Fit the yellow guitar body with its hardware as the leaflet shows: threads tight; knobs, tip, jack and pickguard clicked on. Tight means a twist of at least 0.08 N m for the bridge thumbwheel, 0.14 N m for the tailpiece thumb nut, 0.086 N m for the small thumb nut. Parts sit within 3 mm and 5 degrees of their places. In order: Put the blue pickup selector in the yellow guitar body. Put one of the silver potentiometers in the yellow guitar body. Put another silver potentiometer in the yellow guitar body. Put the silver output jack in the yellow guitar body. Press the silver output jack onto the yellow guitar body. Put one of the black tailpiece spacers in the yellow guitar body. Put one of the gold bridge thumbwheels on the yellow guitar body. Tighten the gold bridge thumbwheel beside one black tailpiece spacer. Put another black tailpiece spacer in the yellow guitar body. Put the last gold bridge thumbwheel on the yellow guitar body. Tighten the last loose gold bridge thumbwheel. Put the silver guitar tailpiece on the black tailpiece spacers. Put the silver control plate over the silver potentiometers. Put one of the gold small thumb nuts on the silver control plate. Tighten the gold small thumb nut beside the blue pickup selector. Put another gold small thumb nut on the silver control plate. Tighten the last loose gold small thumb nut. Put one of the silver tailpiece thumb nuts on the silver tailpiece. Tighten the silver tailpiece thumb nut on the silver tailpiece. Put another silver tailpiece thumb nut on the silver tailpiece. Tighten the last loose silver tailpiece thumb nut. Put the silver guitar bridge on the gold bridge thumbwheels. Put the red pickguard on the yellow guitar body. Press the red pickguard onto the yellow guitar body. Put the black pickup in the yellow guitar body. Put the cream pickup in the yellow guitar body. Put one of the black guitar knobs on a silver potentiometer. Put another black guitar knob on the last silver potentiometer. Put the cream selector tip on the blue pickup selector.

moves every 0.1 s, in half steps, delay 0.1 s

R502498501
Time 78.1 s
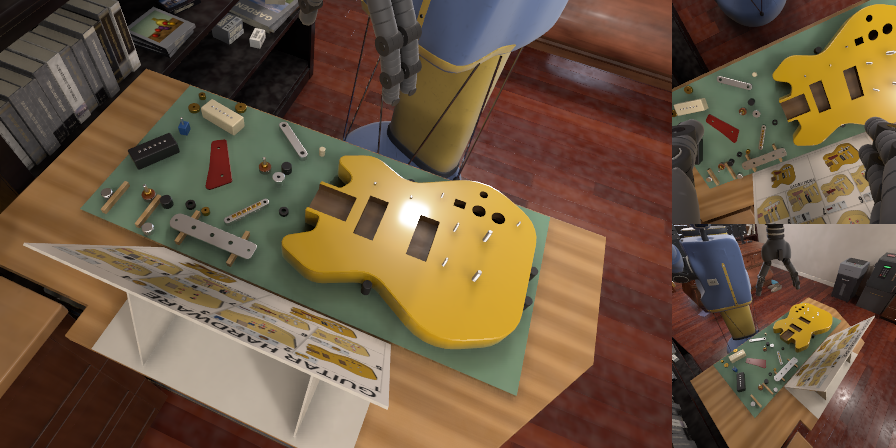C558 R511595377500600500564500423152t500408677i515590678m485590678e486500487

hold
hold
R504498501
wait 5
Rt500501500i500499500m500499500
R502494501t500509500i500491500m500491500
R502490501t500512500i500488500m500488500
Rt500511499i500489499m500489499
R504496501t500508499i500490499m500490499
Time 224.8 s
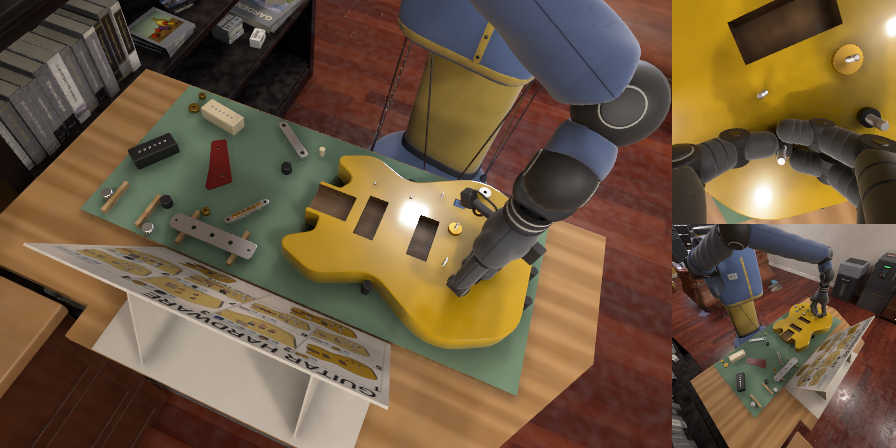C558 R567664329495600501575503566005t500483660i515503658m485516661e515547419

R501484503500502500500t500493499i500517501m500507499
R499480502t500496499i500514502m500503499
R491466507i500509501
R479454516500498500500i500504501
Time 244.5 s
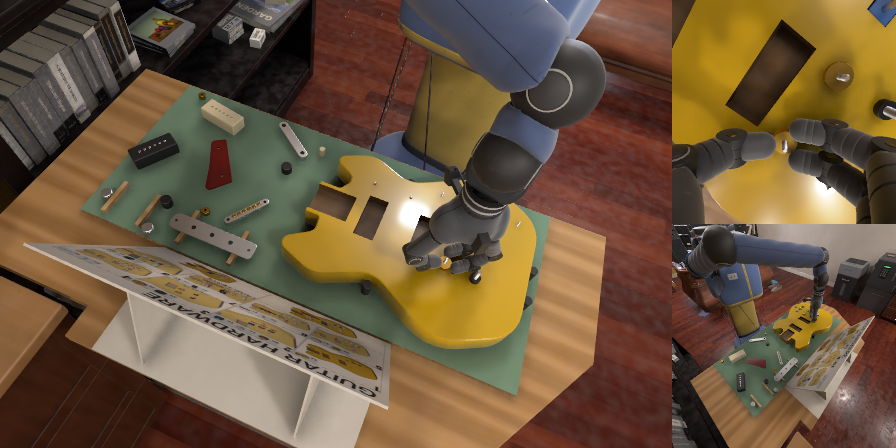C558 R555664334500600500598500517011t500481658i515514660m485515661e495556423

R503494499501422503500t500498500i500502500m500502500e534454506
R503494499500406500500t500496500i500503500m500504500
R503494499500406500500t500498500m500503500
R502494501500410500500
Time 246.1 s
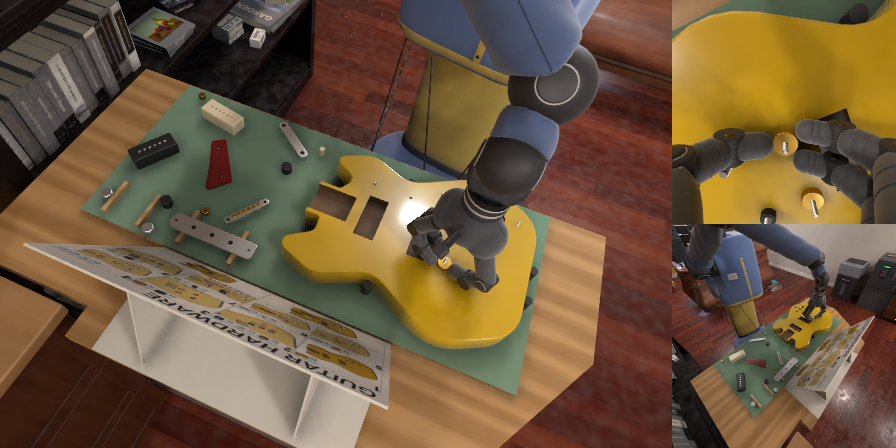C558 R556665334499600501436499577018t500479658i515519660m485520661e514531428

hold
Ri500495500m500495500
R504498501500502500500i500499500m500501500
R504498501500504500500t500503499i500498499m500499499
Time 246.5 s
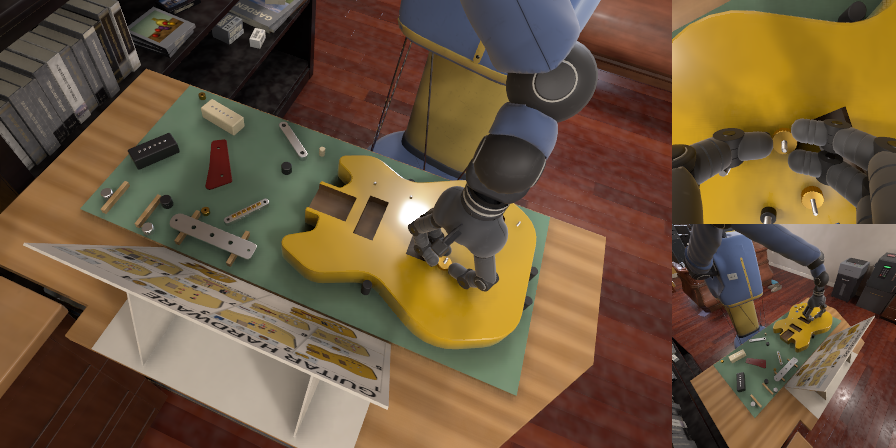C558 R556664334500600500437500577014t500479658i515515660m485514660e513531429

R504500501500512500500t500506497i500496497m500497497
R504498501498528499500t500508497i500495497m500495498
R504498501498560499500t500506497m500496498
R501498503500590500500i500494497m500495498e470538489
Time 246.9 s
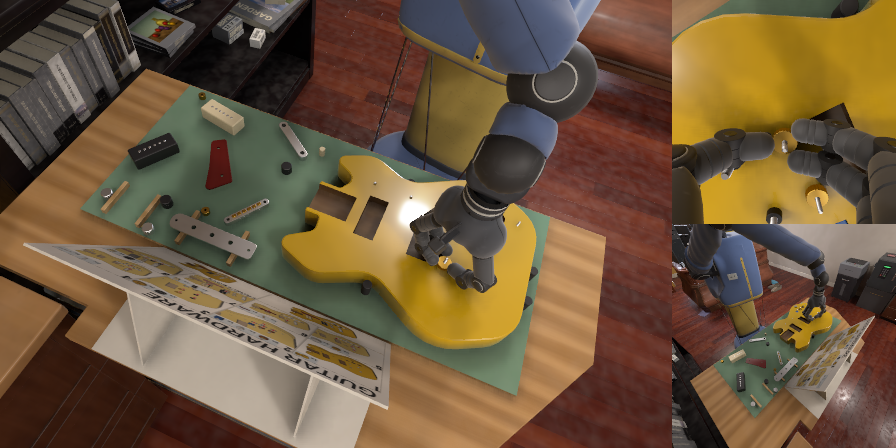C558 R556664334500600499445500584012t500480658i515516660m485515660e512532429

R501498503501606498500
R501498503501608498500
R501498503500608500500e473544486
R501498503500606500500t500507497i500493496m500494497
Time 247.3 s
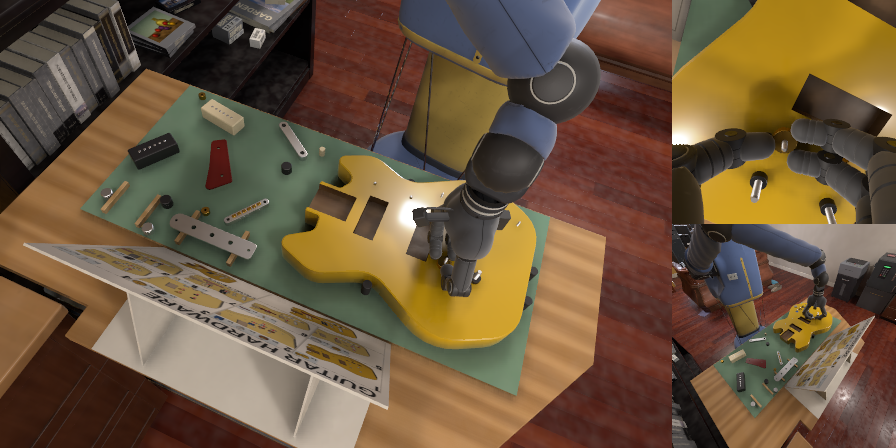C558 R556664334500600499513501599012t500481658i515515660m485514660e504540427

R501498503500606500500
R501498503501608498500
R501498503501606498500e481544487
R503498503500598500500
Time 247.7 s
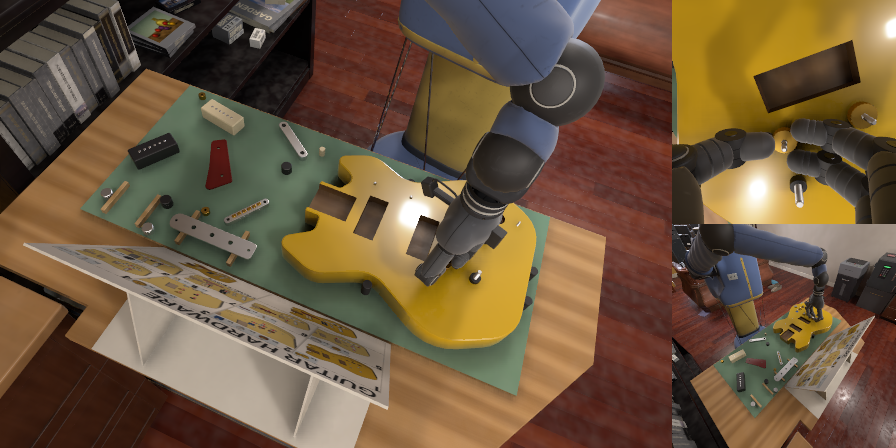C558 R556664334500600499579500562011t500481658i515515660m485514660e498549425

R503498503500564500500
R503498503500526500500
hold
hold
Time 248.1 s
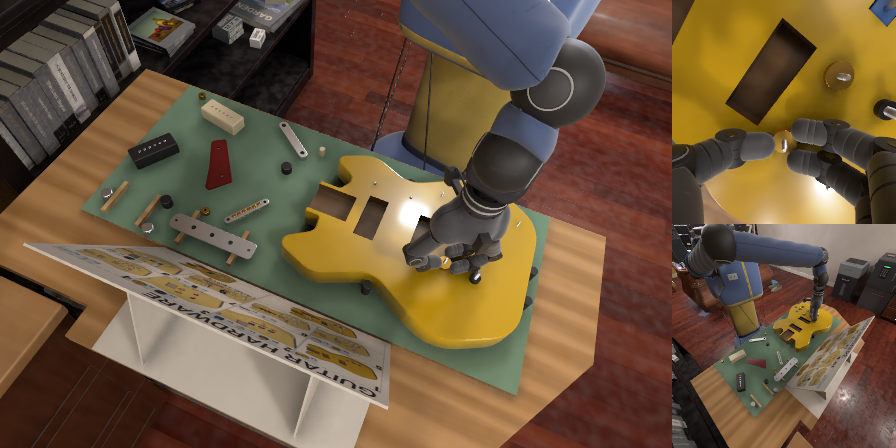C558 R556664334500600499598500518011t500481658i515515660m485514660e496554424

R502498501500500500500
hold
hold
hold
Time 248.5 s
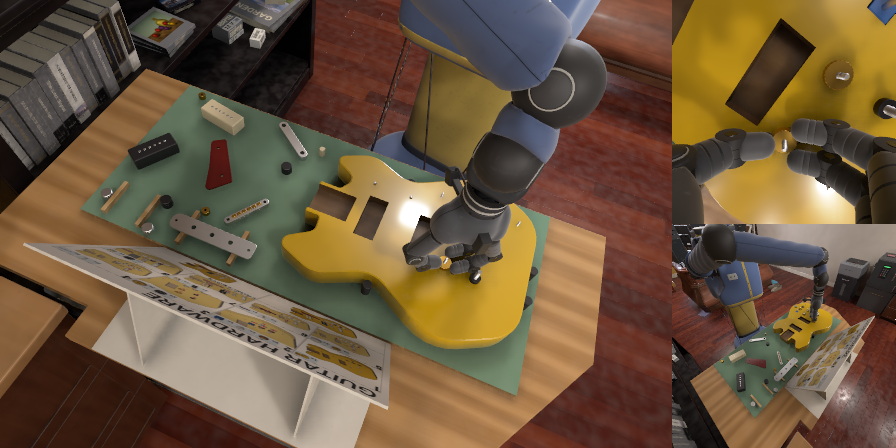C558 R556664334500600499599500517011t500481658i515515660m485514660e496554424

R502498501500496500500t500506498m500495498e507496498
R502498501500488500500t500503499i500497498m500498499e513486500
R502496501502456501500t500499500i500501500m500501500
R502494501502418501500t500498500i500502500m500502500
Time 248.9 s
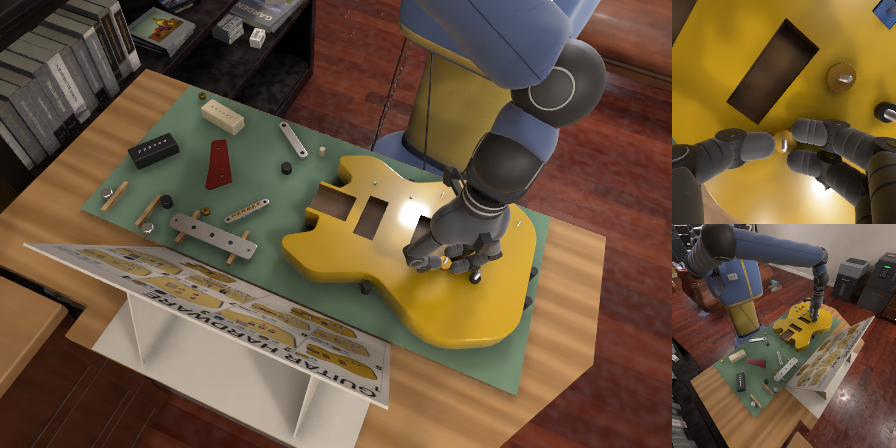C558 R556664334500600499597500524012t500481658i515515660m485514660e497552424

R502492501502400501500t500497500i500503500m500503500e525462507
R504492501500394500500t500498500e529458508
R504494501500392500500t500500499e531460509
R502496501500392500500t500501500i500502500m500503500
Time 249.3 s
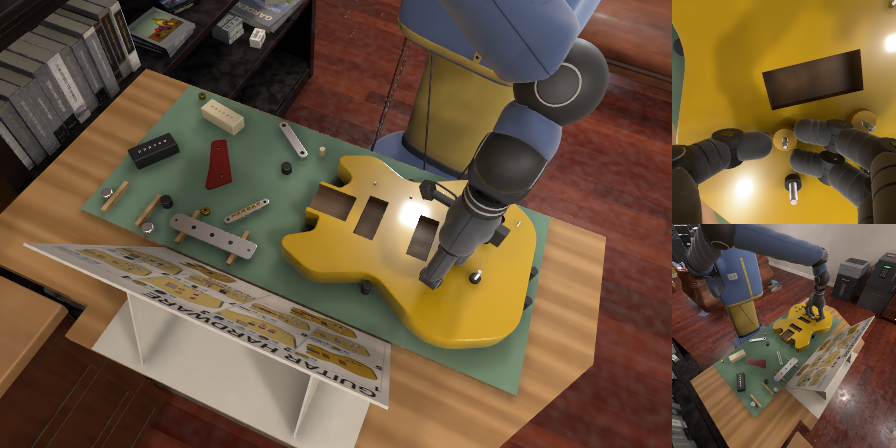C558 R556663334500600500556500583017t500478658i515518660m485517660e503544426

R502498501500392500500i500501500
R502500501500388500500
R504502501500386500500e538464507
R502502501500388500500
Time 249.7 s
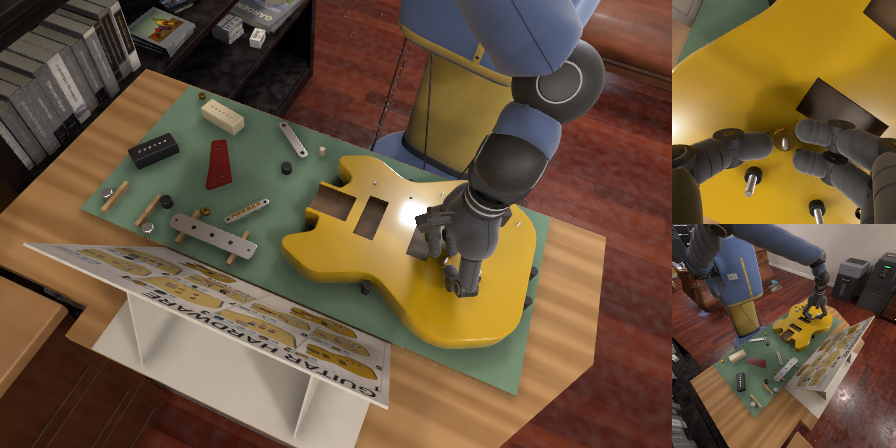C558 R556664334500600501480499598018t500479658i515519660m485519660e509536427

R501502503500416500500
R501502503501460498500
hold
hold
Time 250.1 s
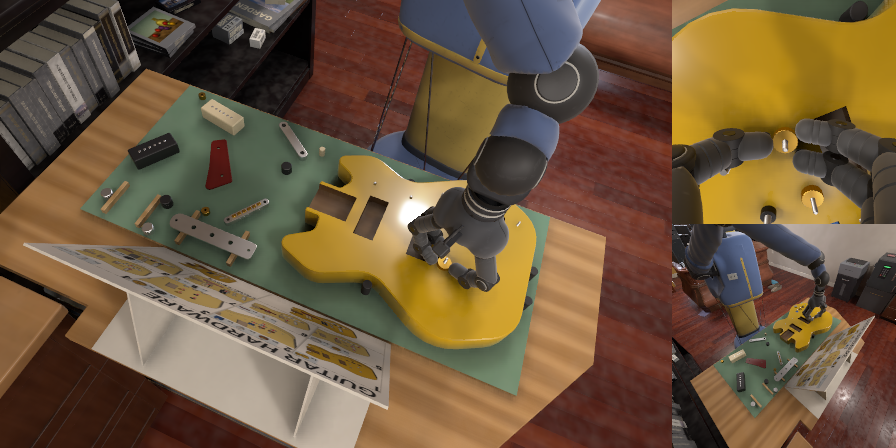C558 R556664334500600501436499577018t500479658i515519660m485519660e516530429

Rt500501501i500499500m500499500
R503496503i500494500m500495500
R503496503497502501500e491510497
R503498503i500494500m500495500e485516495
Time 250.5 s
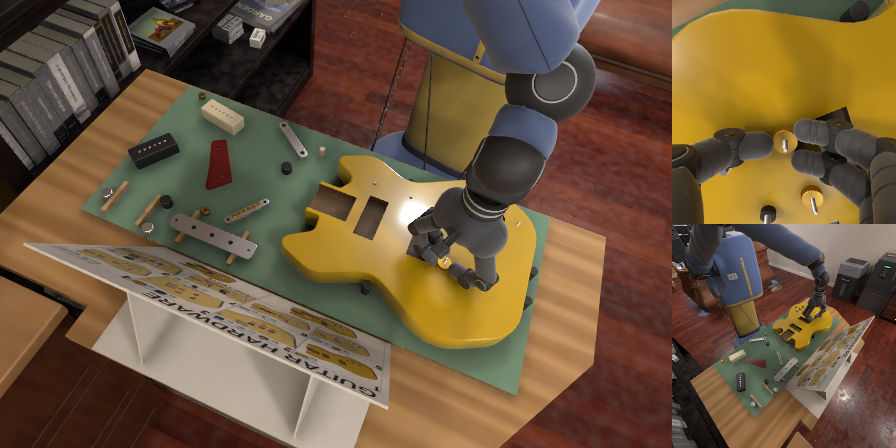C558 R556664334500600501436500577015t500479659i515516661m485517660e515530429

Ri500499499m500495500e484520492
R504500501500502500500m500495500
R504500501500504500500t500501499i500498499m500499500
R504500501499514502500t500504498i500495498m500498498
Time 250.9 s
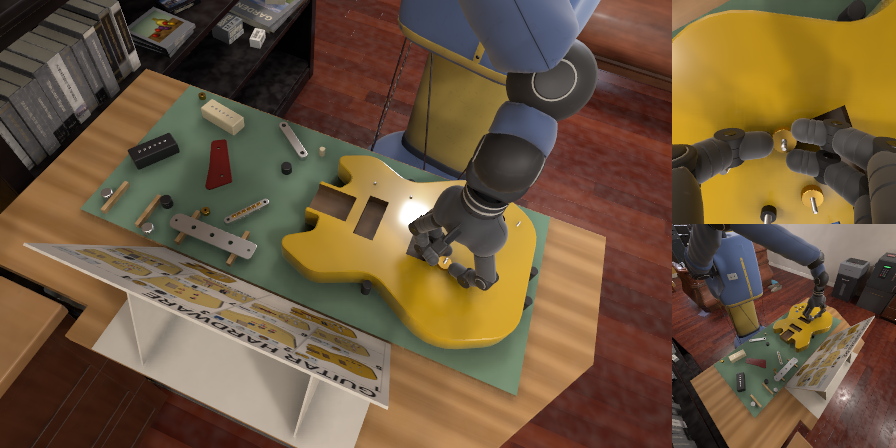C558 R556664334500600500437500578013t500479659i515516661m485513661e512532429

R504500501500528500500
R504498501500560500500m500497498
R504498501498590499500
R504500501498604499500
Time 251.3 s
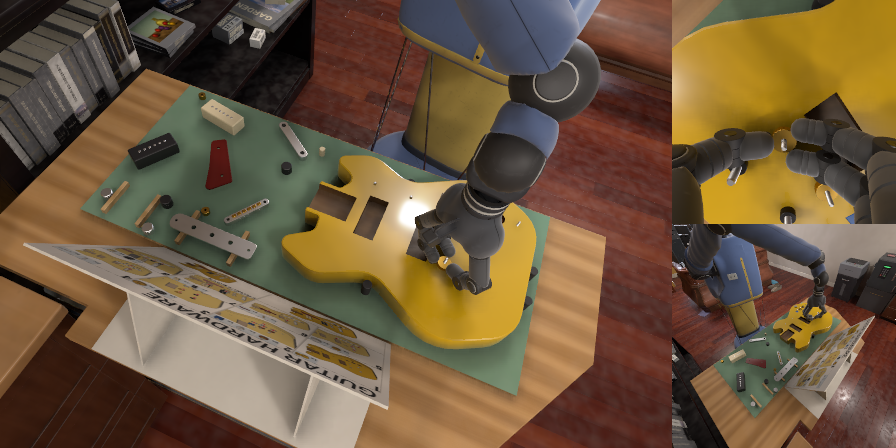C558 R556664334500600499465500594012t500480659i515515661m485513660e509535428

R501500503501606498500e469546487
R501500503501600498500
R501500503500594500500e484530490
R501500503500592500500
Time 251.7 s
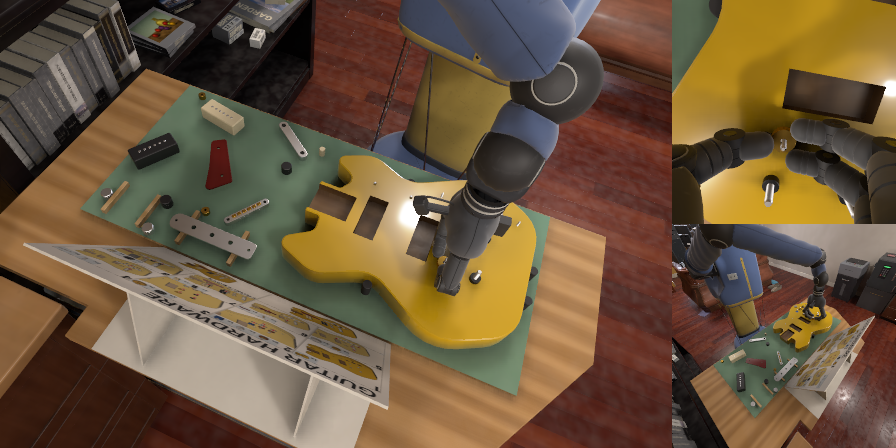C558 R556664334500600499536501593012t500479659i515515661m485512660e502543426

R501498503500600500500e485536488
R501500503501606498500
R501500504501604498500e481542489
R501498504500584500500
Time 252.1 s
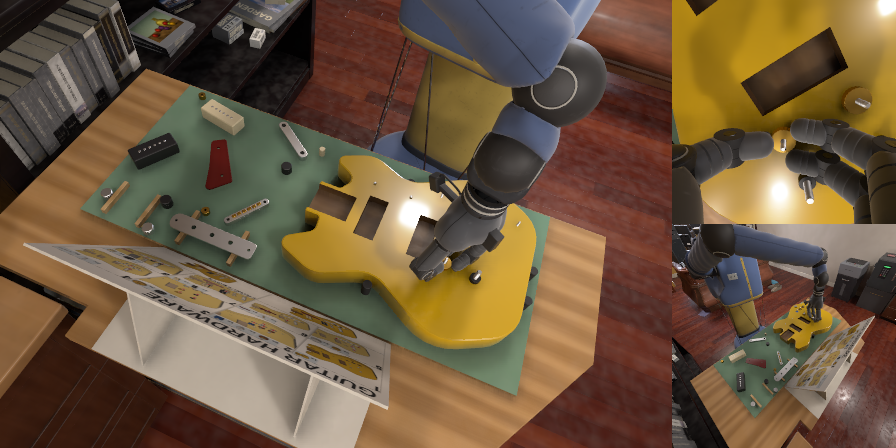C558 R556664334500600499589500546012t500479659i515515661m485512660e499549425

R501498504500546500500
R502500505500516500500
hold
hold
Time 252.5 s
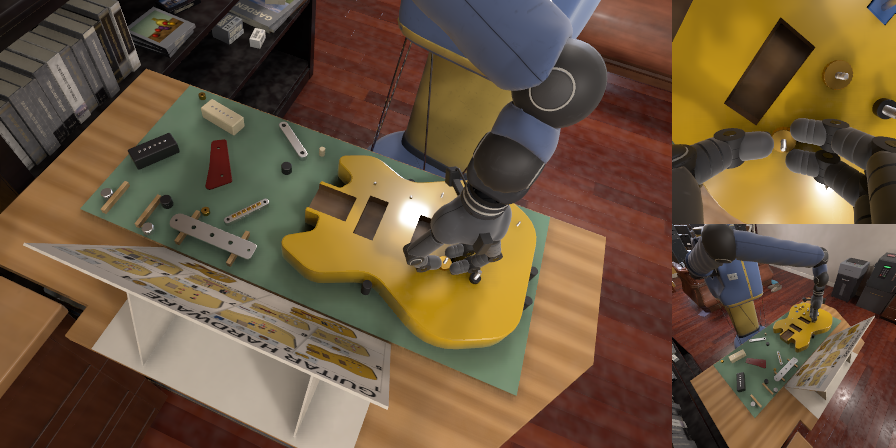C558 R556664334500600499598500518012t500479659i515515661m485513660e497553424

R501498504500498500500t500502499i500497499m500499499e504496499
R501498503500490500500t500501500i500499500m500499500e513486500
R501496503502456501500t500499500i500501500m500501500e518476502
R501494503502418501500t500497500i500503500m500503500
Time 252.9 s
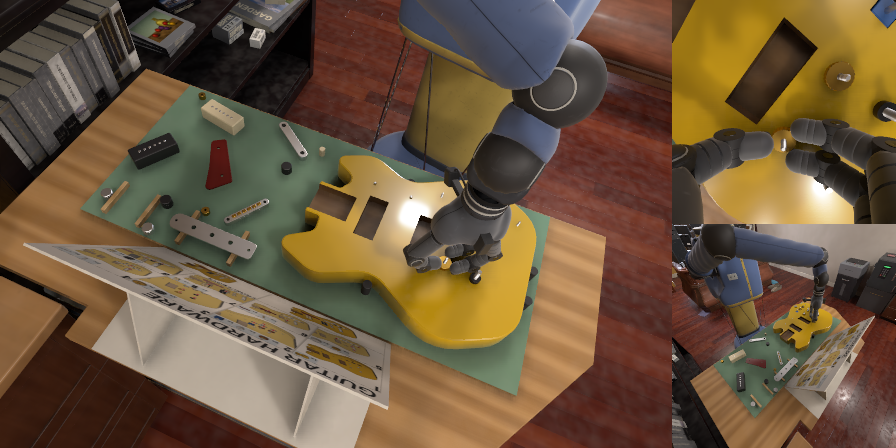C558 R556664334500600500597500523012t500479659i515515661m485512660e498551424

R499494502500398500500t500497500i500504500m500504500
R499494502500392500500t500498500i500503500e528460510
R502494501500392500500t500502500i500503500m500504500
R504496501500392500500i500501499
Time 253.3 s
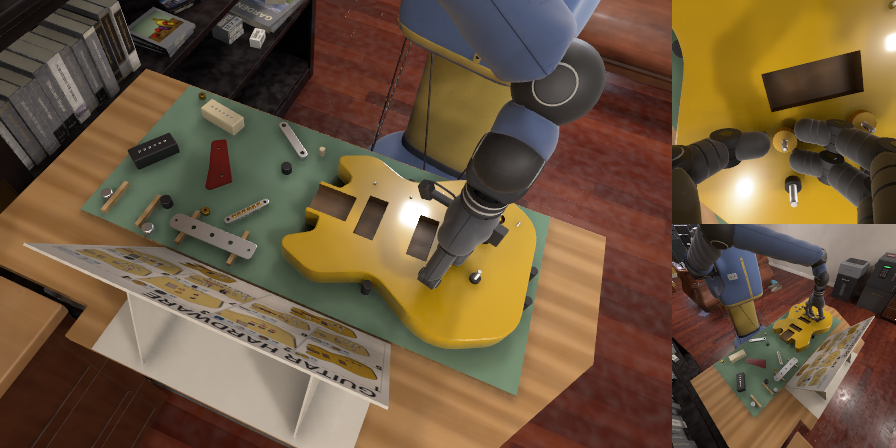C558 R555664334500600500556500583019t500476659i515518661m485516660e502543426

R502498501500392500500
R502500501500390500500e538462507
R504502501500388500500
R504502501500388500500
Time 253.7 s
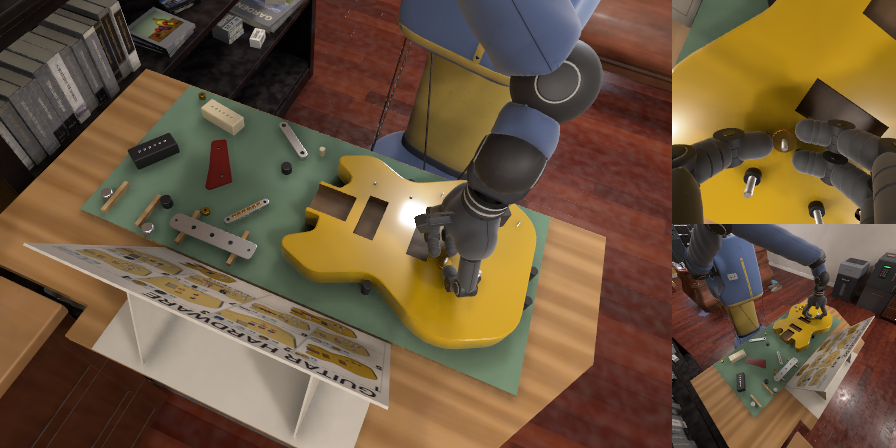C558 R556664334500600501479499598018t500479659i515519660m485519660e510535428

R502502501500416500500
R502498501498460499500
hold
R499498502
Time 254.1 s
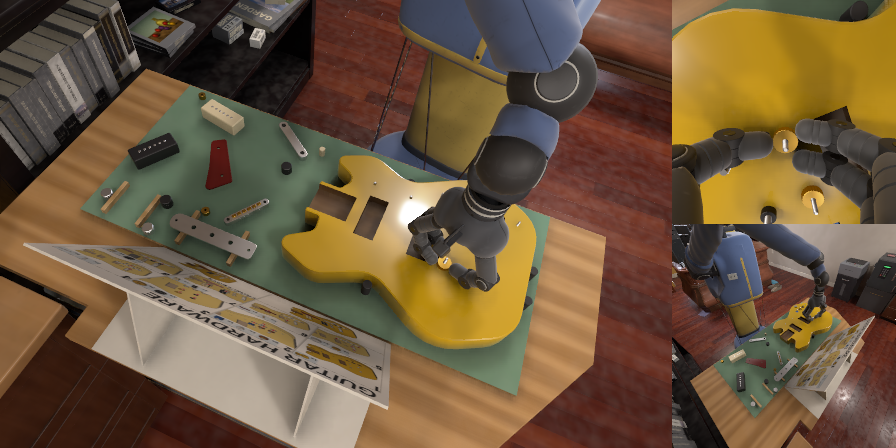C558 R556665334499600500436499577018t500479659i515519660m485519660e516529429

Rt500502500i500499500m500499500
Rt500506500i500495500m500495500
Rt500501500e496512494
R503498503500502500500i500495500m500495500e488518492
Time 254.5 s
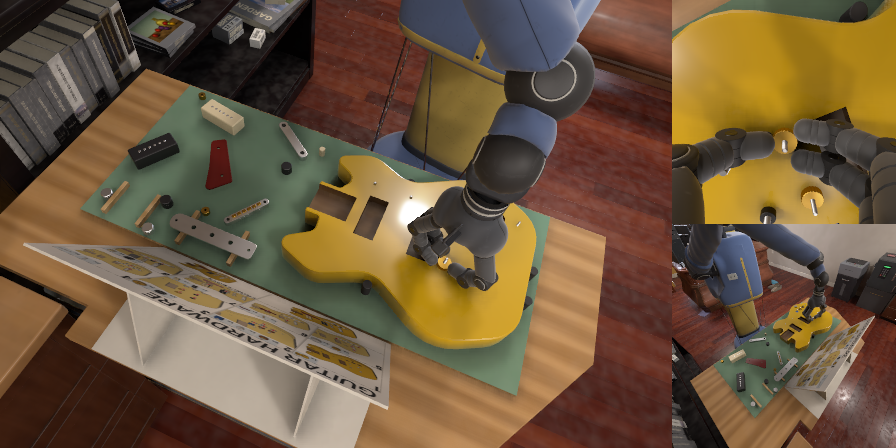C558 R556664334500600500436500577013t500481659i515517660m485516660e516529429

Ri500498500m500495500e484520492
R501500503500502500500t500503498i500499499m500499499
R503500503t500506497i500497498m500498498
R504498501500510500500t500509496i500496497m500496497
